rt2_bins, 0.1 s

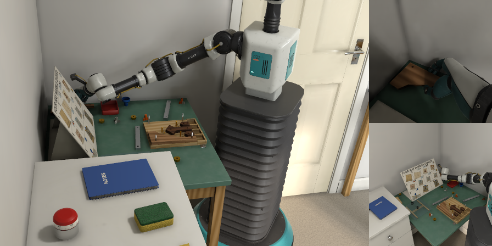R 307 -831 19, 35 -35 -87, -69 -72 1, 42, tips 16 27 123, 23 85 126, 7 83 125, -9 40 59, -21 40 53. Base. Camera 1699 440 978, -79 -38 -49, -46 89 6

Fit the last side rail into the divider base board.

0 128 128 128 128 128 128 185 128 128 128 128 128 128 128 128 128 128 128 128 128 129 127 128 128 128
